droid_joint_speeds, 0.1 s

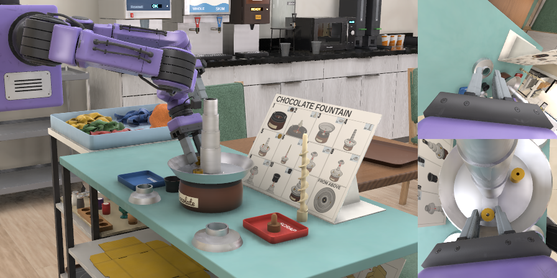R joints 76 32 80 97 -79 -123 7, 496 -192 116, 12 -48 -87, -97 -24 0, 36. L joints 90 22 79 46 -31 -77 -133, 684 111 229, 9 -53 -84, 15 -83 54, 26. Torso joints 823. Base. Camera -310 -1543 537, 51 83 -23, 85 -53 0

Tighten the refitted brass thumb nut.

[-0.15, 0.42, 0.06, 0.46, -0.89, 0.69, -1.52, 0.62, 0.00, 0.00, 0.00, 0.00, 0.00, 0.00, -0.01, 0.73, 0.002, 0.000, 0.000, 0.00]
